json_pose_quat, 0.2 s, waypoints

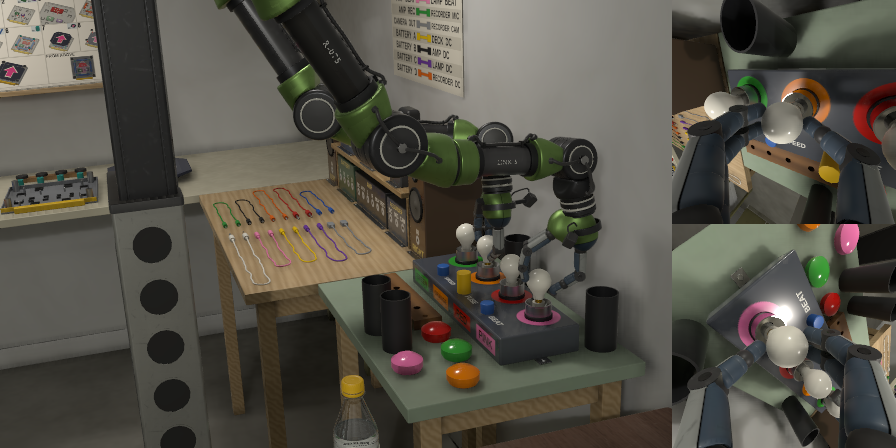R 569 -169 128, -41 24 -88, -76 44 47, 41, tips 0 -29 145, 12 29 147, -12 29 146. L 564 49 128, 6 46 -88, -11 -88 -47, 39, tips 0 29 145, 12 -28 147, -12 -28 146. Base. Camera -149 -1471 713, 24 92 -30, 96 -27 -6
{"right": {"position": [0.569, -0.169, 0.128], "rotation": [0.122, 0.487, -0.839, -0.212], "gripper": 0.041, "thumb": [0.000, -0.029, 0.145], "index": [0.012, 0.029, 0.147], "middle": [-0.012, 0.029, 0.146]}, "left": {"position": [0.564, 0.049, 0.128], "rotation": [0.240, -0.969, 0.060, -0.015], "gripper": 0.039, "thumb": [0.000, 0.029, 0.145], "index": [0.012, -0.028, 0.147], "middle": [-0.012, -0.028, 0.146]}, "base": [0.000, 0.000, 0.000]}

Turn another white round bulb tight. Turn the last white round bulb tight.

{"right": {"rotation": [0.103, 0.409, -0.879, -0.222], "gripper": 0.034, "thumb": [0.000, -0.025, 0.145], "index": [0.012, 0.025, 0.146], "middle": [-0.012, 0.026, 0.146]}, "left": {"position": [0.563, 0.048, 0.128], "rotation": [0.239, -0.961, 0.135, -0.034], "gripper": 0.022, "thumb": [0.000, 0.025, 0.145], "index": [0.012, -0.024, 0.146], "middle": [-0.012, -0.025, 0.146]}}
